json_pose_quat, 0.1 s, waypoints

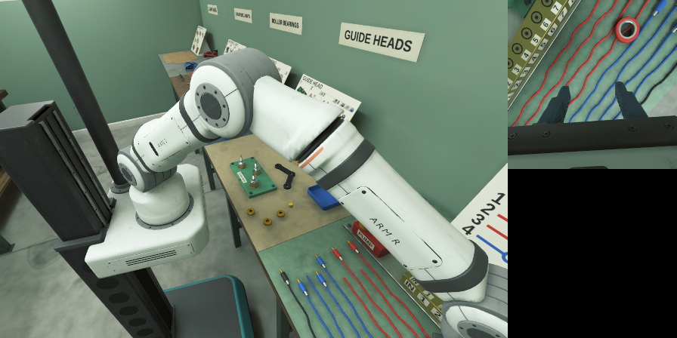R 526 -542 132, 21 -18 -96, -63 -78 0, 62. Base. Camera 222 -574 637, 15 79 -59, 97 -23 -6
{"arm": {"position": [0.526, -0.542, 0.132], "rotation": [0.048, 0.934, -0.329, 0.131], "gripper": 0.062}, "base": [0.000, 0.000, 0.000]}

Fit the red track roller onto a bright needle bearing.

{"arm": {"position": [0.544, -0.620, 0.126], "rotation": [0.061, 0.914, -0.374, 0.145]}}
